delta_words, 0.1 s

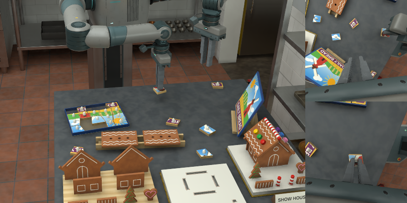R 60 975 1738, 1 100 -1, -30 1 96, 11. L 243 809 1651, 0 100 0, -68 0 74, 22. Base. Camera 1048, 2 52 85, 100 -3 0

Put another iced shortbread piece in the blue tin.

R left 74 near 51 cw 5 tipleft 1 close 2 L right 0 B500500500
